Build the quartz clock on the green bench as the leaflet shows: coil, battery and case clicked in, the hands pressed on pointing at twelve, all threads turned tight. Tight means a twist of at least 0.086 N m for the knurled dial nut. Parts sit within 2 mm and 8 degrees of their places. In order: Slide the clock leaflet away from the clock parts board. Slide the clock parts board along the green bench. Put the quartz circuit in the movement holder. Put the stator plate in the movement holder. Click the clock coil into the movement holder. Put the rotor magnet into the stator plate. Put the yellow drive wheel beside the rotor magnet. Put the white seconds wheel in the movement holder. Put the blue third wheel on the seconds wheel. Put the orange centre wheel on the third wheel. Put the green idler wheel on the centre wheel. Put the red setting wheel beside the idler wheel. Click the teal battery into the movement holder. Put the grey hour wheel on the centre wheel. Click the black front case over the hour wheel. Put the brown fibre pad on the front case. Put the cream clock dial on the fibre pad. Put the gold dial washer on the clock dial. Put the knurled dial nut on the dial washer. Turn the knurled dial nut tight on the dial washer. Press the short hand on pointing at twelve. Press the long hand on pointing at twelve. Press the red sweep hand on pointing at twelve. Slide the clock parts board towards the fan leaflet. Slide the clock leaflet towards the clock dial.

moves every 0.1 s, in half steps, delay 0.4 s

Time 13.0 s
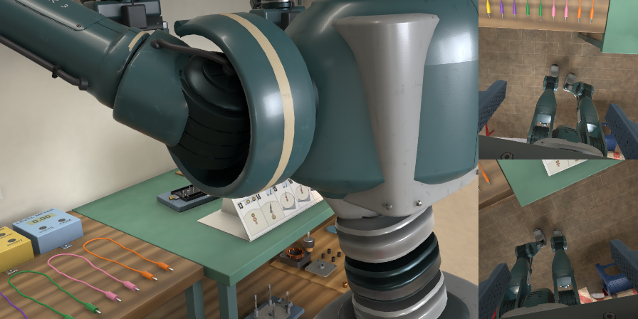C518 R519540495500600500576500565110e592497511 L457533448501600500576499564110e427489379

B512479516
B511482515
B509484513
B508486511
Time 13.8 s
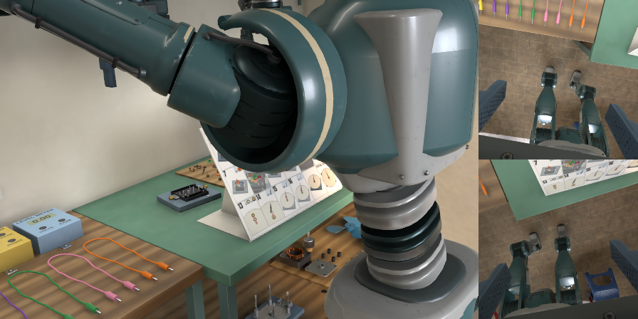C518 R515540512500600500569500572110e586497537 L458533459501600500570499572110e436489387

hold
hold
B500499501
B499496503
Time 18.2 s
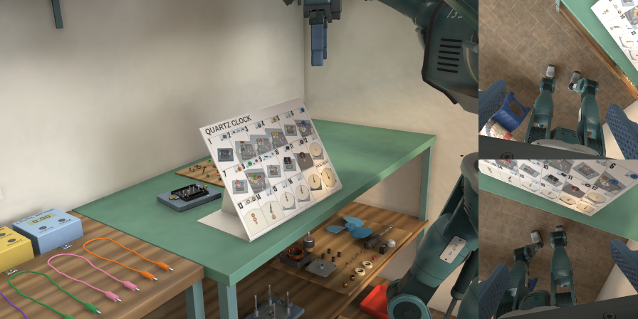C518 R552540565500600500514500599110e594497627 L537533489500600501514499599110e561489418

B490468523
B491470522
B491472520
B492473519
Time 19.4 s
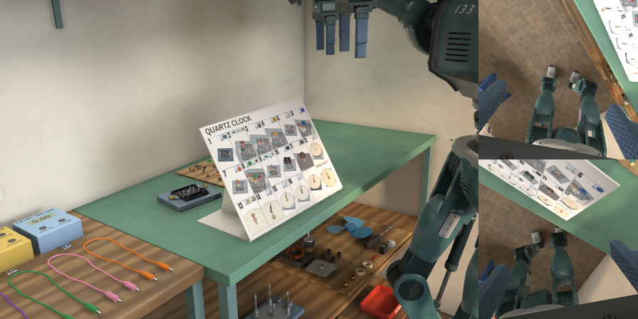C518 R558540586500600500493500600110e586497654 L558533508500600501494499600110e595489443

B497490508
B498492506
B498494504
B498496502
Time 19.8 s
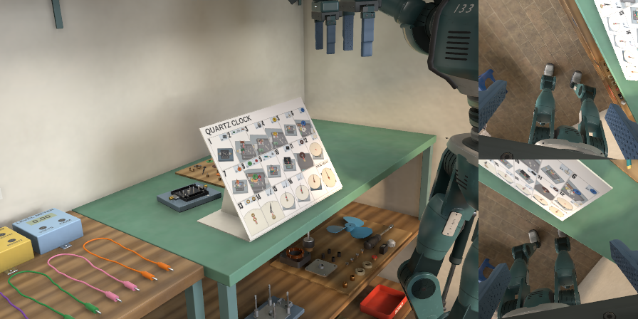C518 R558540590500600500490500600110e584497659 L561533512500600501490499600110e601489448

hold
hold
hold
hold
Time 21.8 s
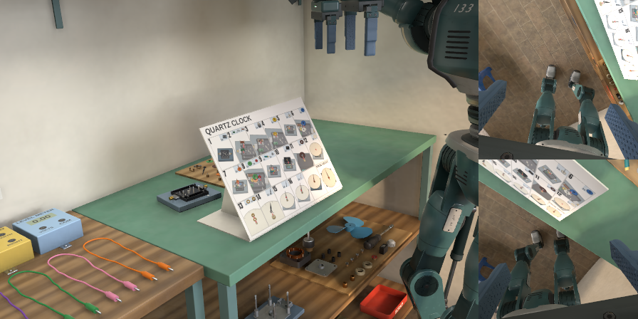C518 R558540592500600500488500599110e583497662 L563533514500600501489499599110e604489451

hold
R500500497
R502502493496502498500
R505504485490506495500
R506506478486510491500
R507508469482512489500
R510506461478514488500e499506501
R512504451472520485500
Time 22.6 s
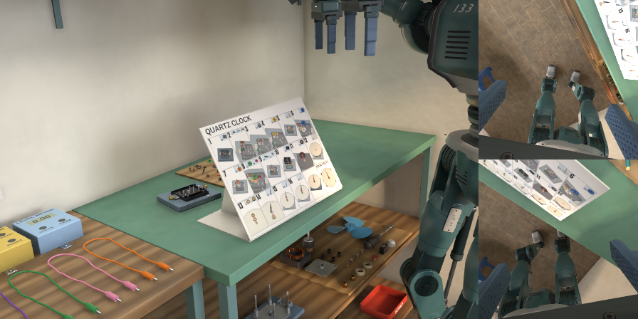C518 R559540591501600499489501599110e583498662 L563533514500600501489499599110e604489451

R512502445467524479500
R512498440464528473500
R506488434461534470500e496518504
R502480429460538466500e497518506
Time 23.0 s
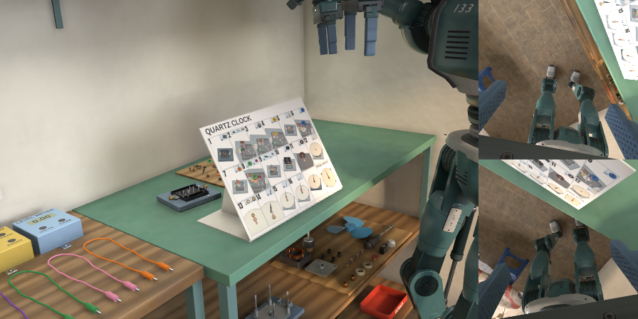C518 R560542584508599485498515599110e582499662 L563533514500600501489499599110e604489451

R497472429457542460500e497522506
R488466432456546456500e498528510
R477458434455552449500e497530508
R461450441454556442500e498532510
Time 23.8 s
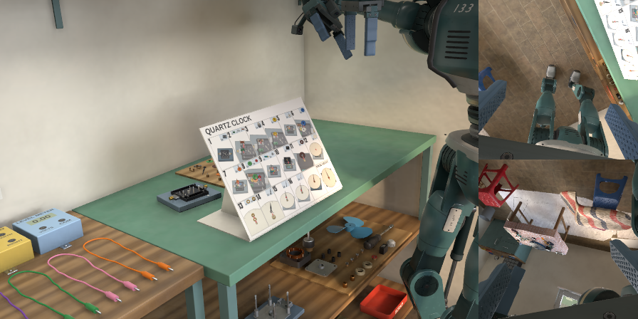C518 R560533556524562425566546559110e580509664 L563533514500600501489499599110e604489451

R373478520453568418500
R363496541451570415500
R356514560451570415500
R356526574452570419500
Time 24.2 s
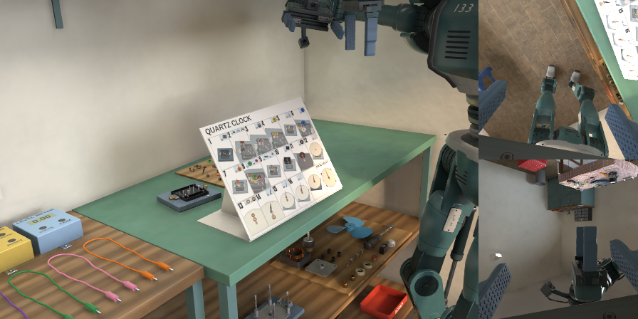C518 R544522547505523403599514509110e580516665 L563533514500600501489499599110e604489451

R362524577453570426500
R379512564460562439500e481516482
R401498543469550452500e474514469
R423490523477538458500e470506465
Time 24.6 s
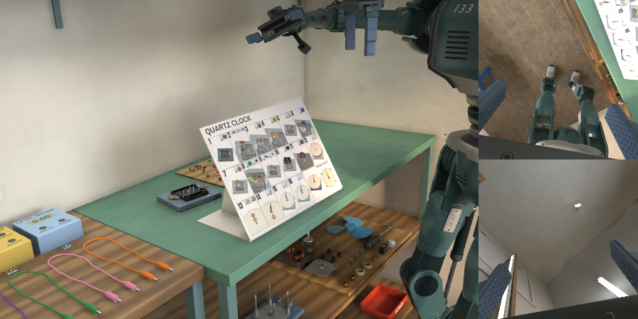C518 R519520553467500406585456470110e581524667 L563533514500600501489499599110e604489451

R442490508480528461500e469504458
R458498499483522458500e472500461
R470514498482518451500e474496464
R482536501479516443500e478498468
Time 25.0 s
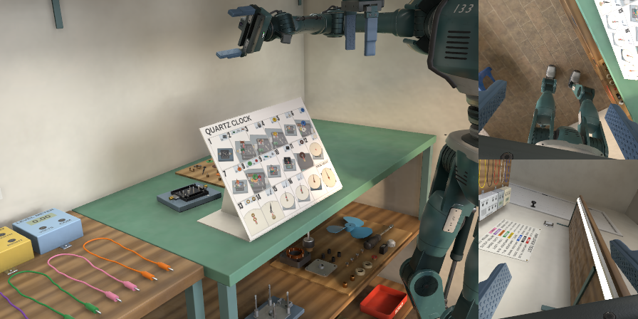C518 R489523569424503435527410465110e577527663 L563533514500600501489499599110e604489451

R493558507474520431500e483502473
R505578517467524421500
R519592526465530412500
R533596532465538410500
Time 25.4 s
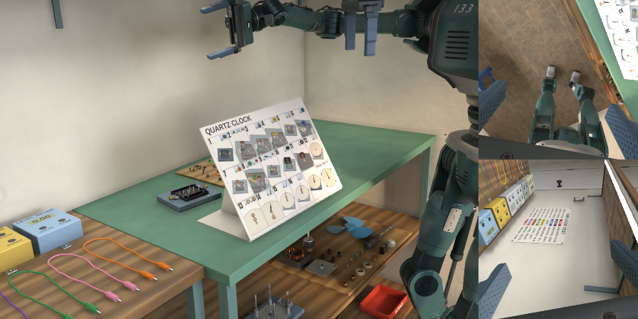C518 R478524569418522447489403476110e571527655 L563533514500600501489499599110e604489451

R546590531468540410500
R556580530470540413500e500506500
R560566526476538419500e500504500
R559548522480534426500e500502500
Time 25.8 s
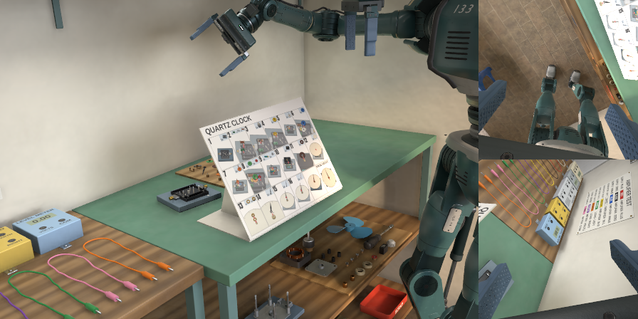C518 R479540573432556452435424504110e569528650 L563533514500600501489499599110e604489451

R558536515484528433500
R555526512488524440500
R549518509490520449500
R541512508493516457500
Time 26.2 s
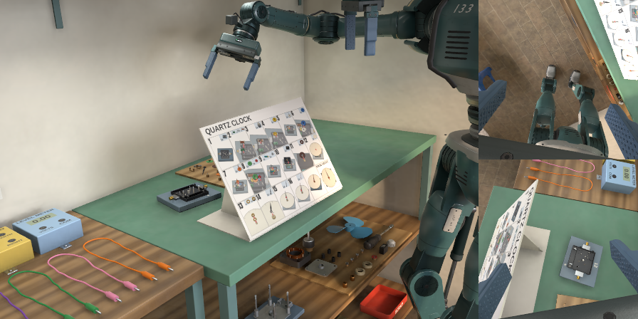C518 R489556579460578452410476536110e569530650 L563533514500600501489499599110e604489451

R534506507495512466500
R525502504497510473500
R518500502499506482500
R510502502500502489500
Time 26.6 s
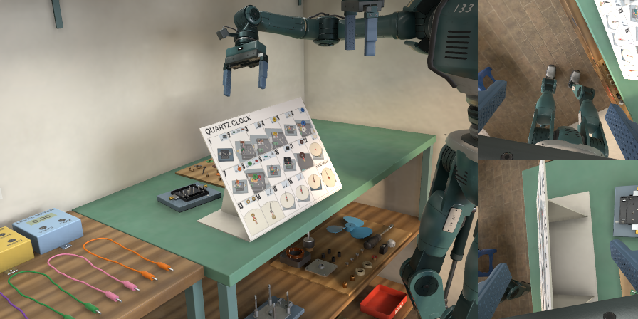C518 R503564582494585448421528555110e569532650 L563533514500600501489499599110e604489451

hold
R500500500500500500500
hold
hold
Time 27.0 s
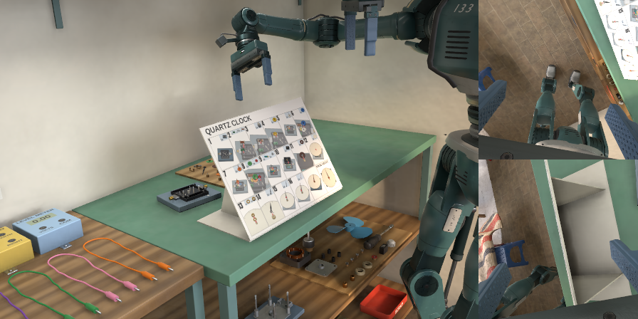C518 R509564583507583445434545560110e569533650 L563533514500600501489499599110e604489451

R499522482500500500495
R497544462
R497552453500500500495
R496544457e492514477
R500538473499500501495e498512489
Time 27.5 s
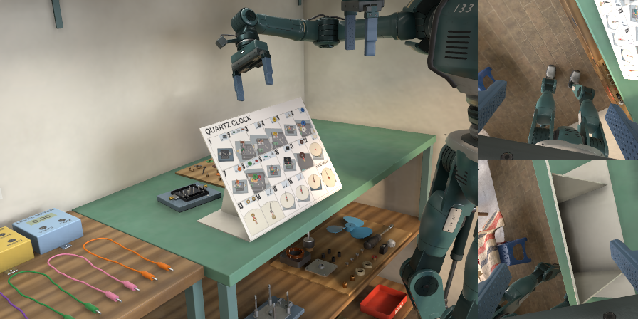C518 R509564583509583445435546560110e569533650 L563533514500600501489499599110e604489451

R500532492
R500526500500500500495
R499520501
R500514500500500500495
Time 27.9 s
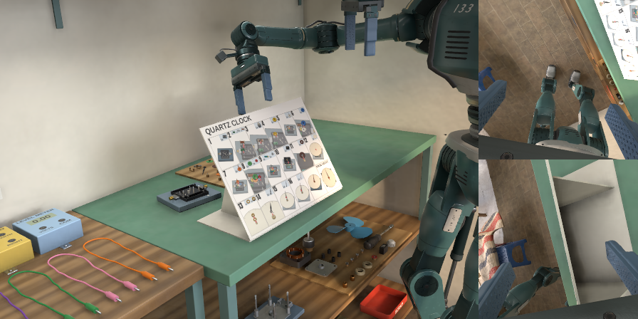C518 R508574574509583445435546560101e567537645 L563533514500600501489499599110e604489451

R500508500
R500504500501500501495
hold
R500500500500500500495
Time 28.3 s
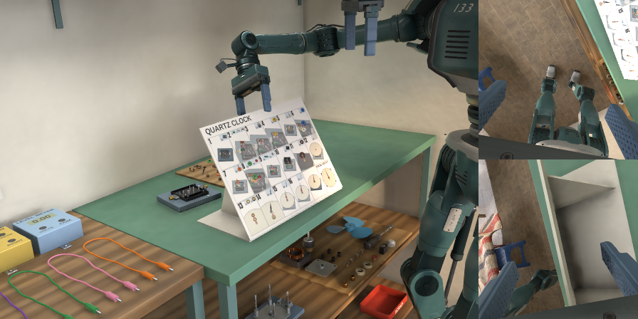C518 R508580573509583445435547560091e567539644 L563533514500600501489499599110e604489451

hold
R500500500500500500495
hold
R500500500500500500495
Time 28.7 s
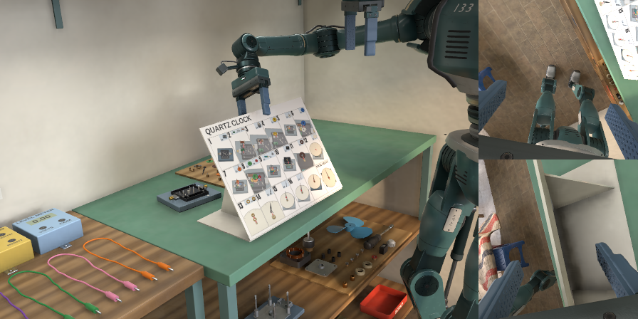C518 R508581573508583445434546560081e567540644 L563533514500600501489499599110e604489451

hold
R500500500500500500495
hold
R500500500500500500495
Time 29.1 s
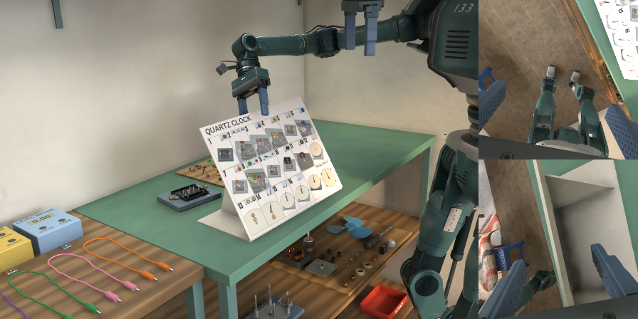C518 R508581573508583445435546560071e567540644 L563533514500600501489499599110e604489451

hold
R500500500500500500495
hold
R500500500500500500495
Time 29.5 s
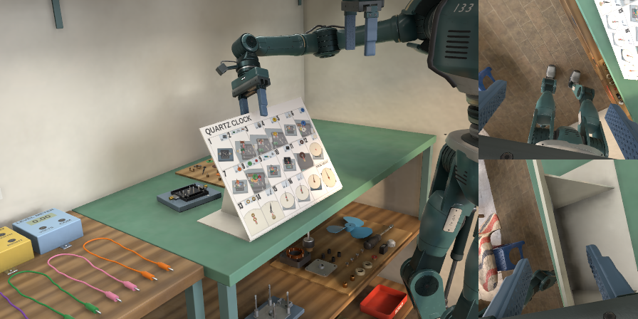C518 R508581573508583445435546560061e567540644 L563533514500600501489499599110e604489451

hold
R500500500500500500495
hold
R500500500500500500495
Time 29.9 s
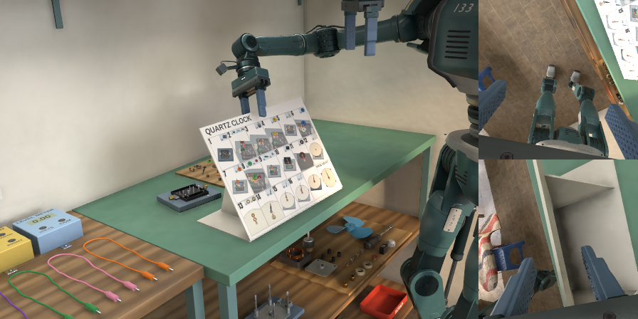C518 R508581573508583445435546560051e567540644 L563533514500600501489499599110e604489451

hold
R500500500500500500495
hold
R500500500500500500495
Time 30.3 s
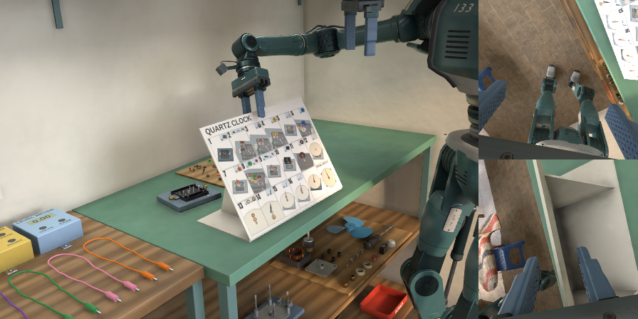C518 R508581573508583445435546560041e567540644 L563533514500600501489499599110e604489451

hold
R500500500500500500495
hold
R500500500500500500495
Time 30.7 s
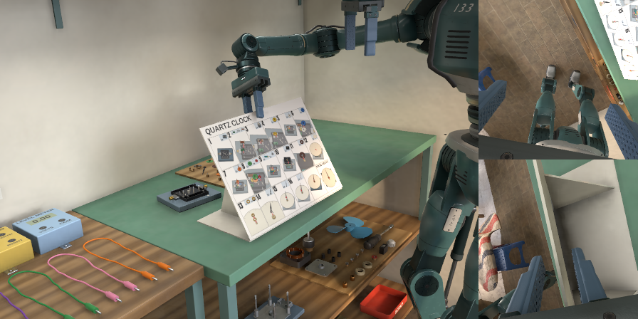C518 R508581573508583445435546560031e567540644 L563533514500600501489499599110e604489451

hold
R500500500500500500495
hold
R500500500500500500497
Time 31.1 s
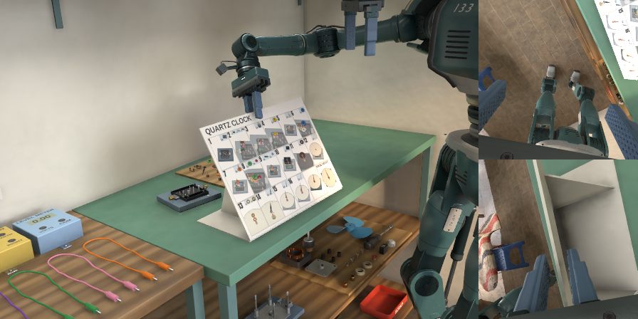C518 R508581573508583445435546560021e567540644 L563533514500600501489499599110e604489451

hold
R500500500500500500497
hold
hold
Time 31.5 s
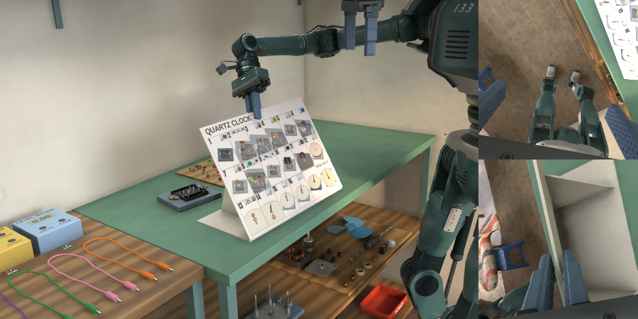C518 R508581573508583445435546560011e567540644 L563533514500600501489499599110e604489451

hold
hold
R499498501501500501504
R500494503
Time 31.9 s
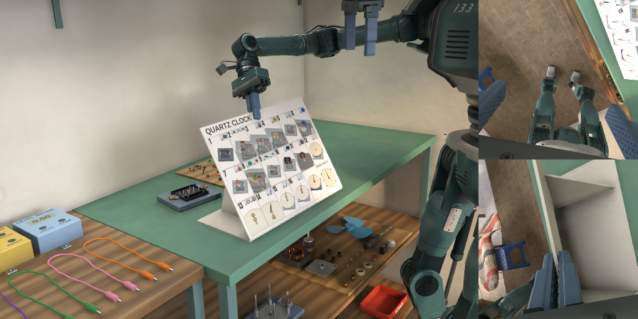C518 R509581573509583445435547560004e567540644 L563533514500600501489499599110e604489451

R504490507
R511488515
R519492520
R525494523
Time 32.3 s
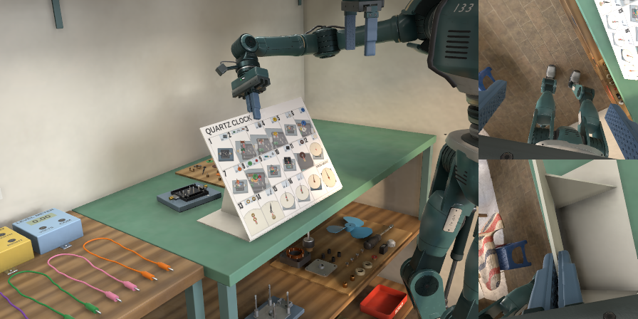C518 R509581573510582444435548559003e567540644 L563533514500600501489499599110e604489451

R530496529
R534496534
R538498541
R544498547
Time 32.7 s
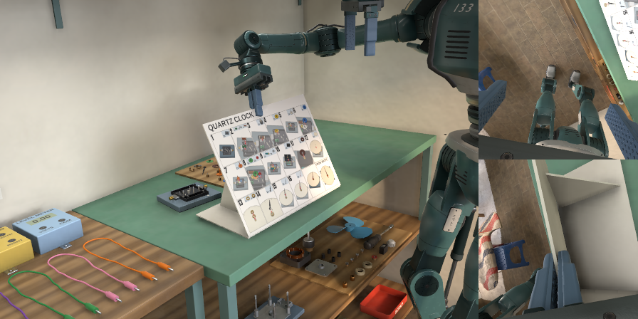C518 R511579576508583445435546560003e569539648 L563533514500600501489499599110e604489451

R551498551e543494558
R555498556e548488560
R560498561500498497500
R563498564
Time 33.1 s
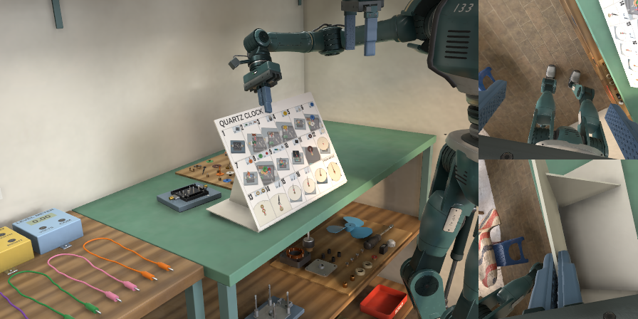C518 R518579583508583445434546560003e574540657 L563533514500600501489499599110e604489451

R564498569
R566498570500498500500
R567498572
R567498569
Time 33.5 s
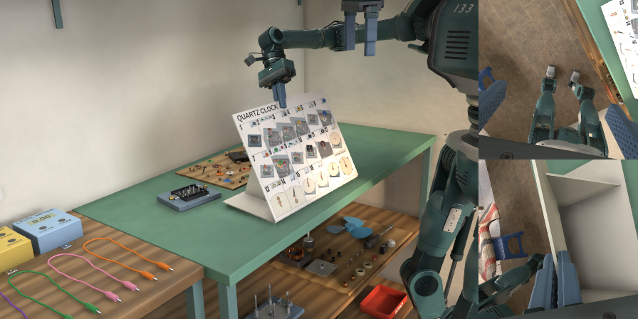C518 R530579596509583445434546560003e585539671 L563533514500600501489499599110e604489451

R567498569
R567500569499498499500
R567498572
R567498572
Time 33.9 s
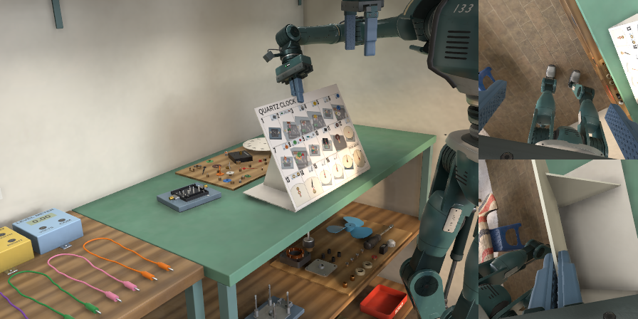C518 R544579611509584446434545559003e602536683 L563533514500600501489499599110e604489451

R567498569
R567500569
R567500572
R567498572500498497500e575470495
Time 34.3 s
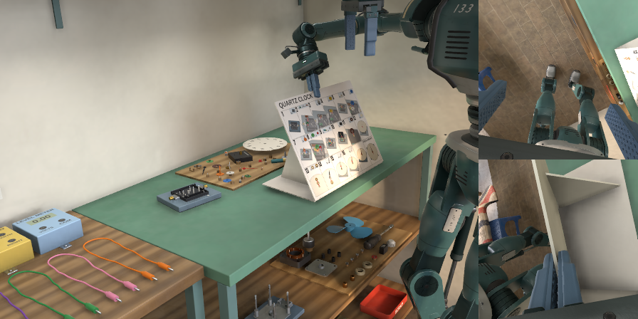C518 R558579626509583445433546558003e621529690 L563533514500600501489499599110e604489451

R568498570
R567498569
R567500569
R566498570
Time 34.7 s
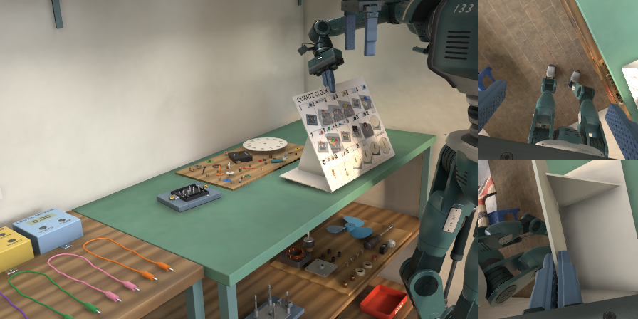C518 R571579640509583445433546558003e639519692 L563533514500600501489499599110e604489451

R566498570
R567498569501498499500
R564500566
R562500563
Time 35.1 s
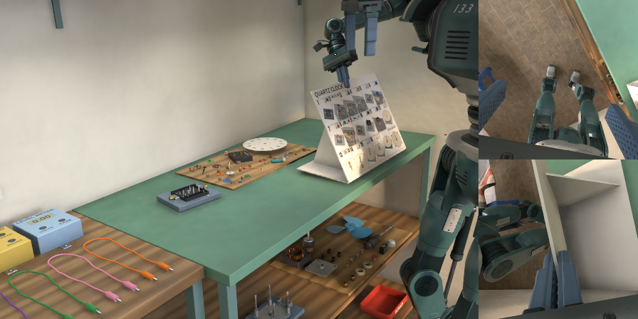C518 R587579657510583445433546558003e655513689 L563533514500600501489499599110e604489451

R556498557
R552498553
R545498548
R540498542
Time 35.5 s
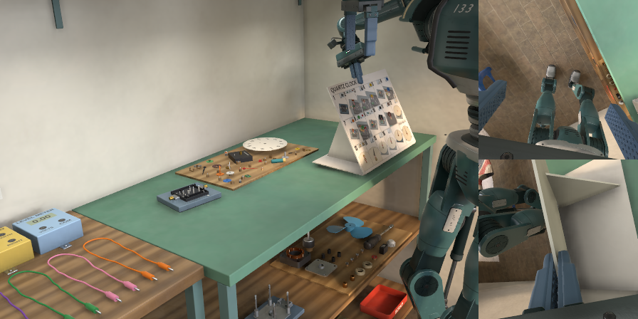C518 R602579672510583446432546557003e665509685 L563533514500600501489499599110e604489451

R534500537
R530500529
R526498525
R522498521
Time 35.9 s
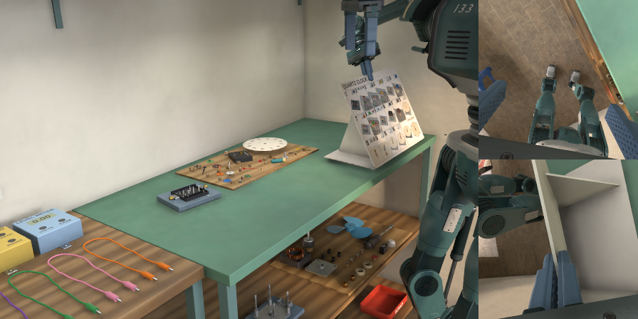C518 R612579683510583446432546558003e671507682 L563533514500600501489499599110e604489451

R515498516499498499500
R510500510
R504504504500500497500
R501506501
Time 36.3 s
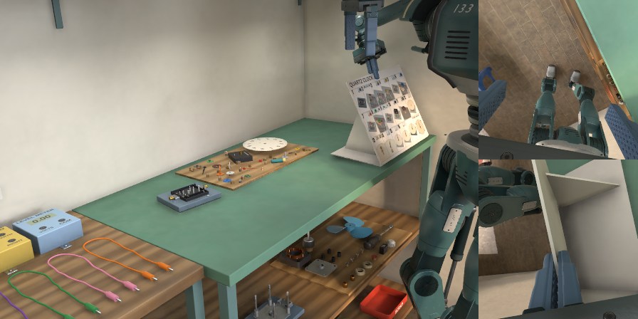C518 R620579691510584446432545558003e673507681 L563533514500600501489499599110e604489451

R500508500
R500506500
hold
R500504500
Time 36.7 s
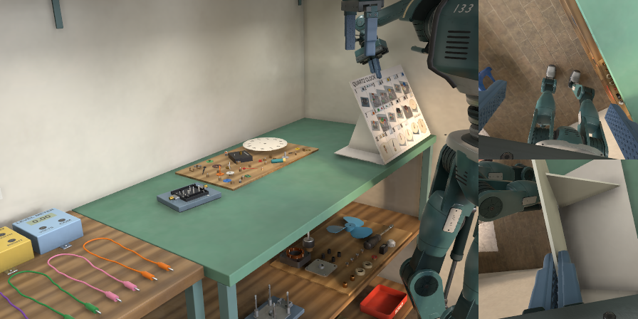C518 R622579693511583446432546557003e673507681 L563533514500600501489499599110e604489451

hold
hold
R500498500500500500500
hold
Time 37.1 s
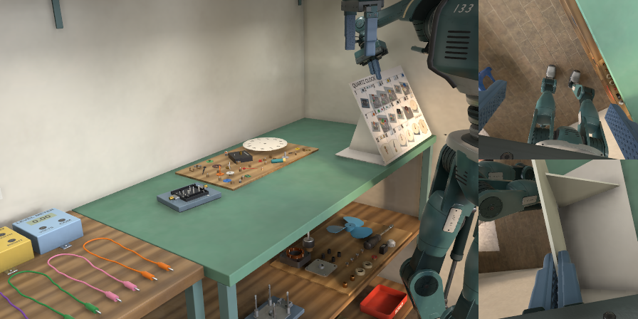C518 R622580694512583445432547557003e672508682 L563533514500600501489499599110e604489451

hold
hold
R500502500500500500531
hold
R501502499501500501500
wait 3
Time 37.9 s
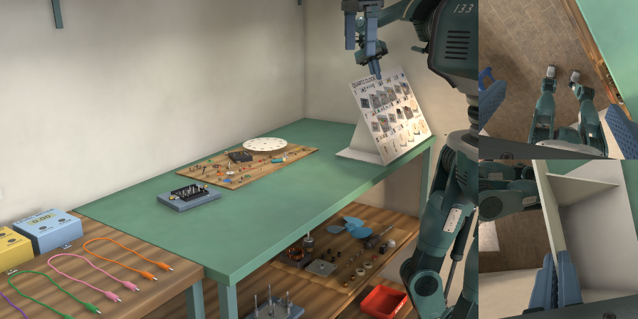C518 R622580694512583445432547557007e672508682 L563533514500600501489499599110e604489451

hold
R498494504
R497484511500500500526
R495472518
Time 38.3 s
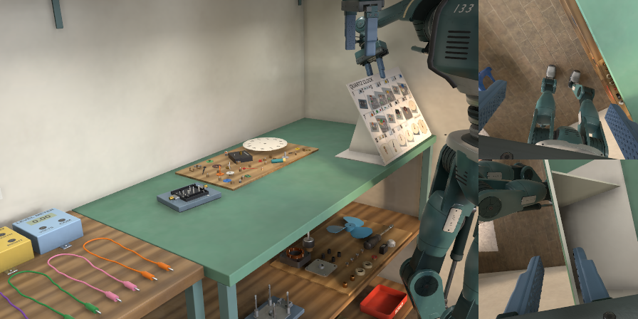C518 R622581693511583446432546557034e672508681 L563533514500600501489499599110e604489451

R495464524500500500540
R497454520
R498448513
R498454507
R500466503
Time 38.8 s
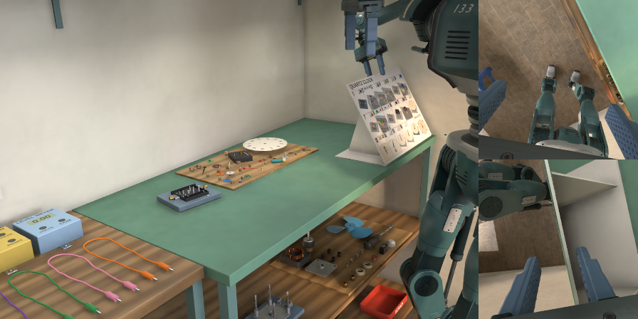C518 R621577696511583446432546557045e672507682 L563533514500600501489499599110e604489451

R500482500
R500494500
hold
hold
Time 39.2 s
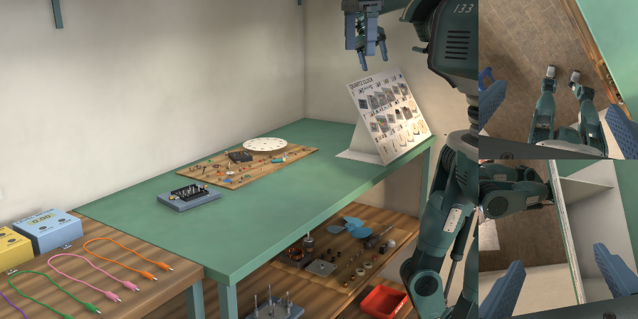C518 R621567699511583446432546557076e671505681 L563533514500600501489499599110e604489451

hold
R499502501500502500500
R494508505502506496500
R485518511506512492500e488508508
R477528516510518488500e485522514
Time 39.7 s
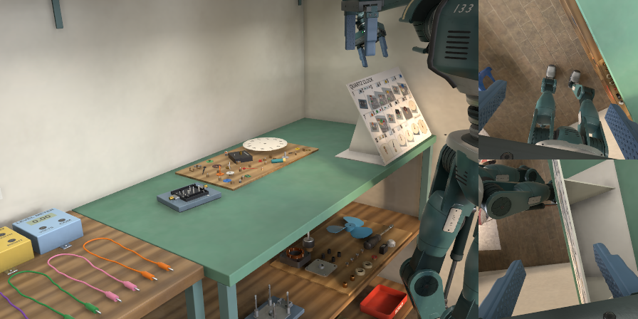C518 R621565699511583446432546557076e671504681 L563533514500600501489499599110e604489451

R468536522513526485500e478526518
R459544527516534482500e470526520
R452550531520538481500e462526521
R441554533525542480500e455532523
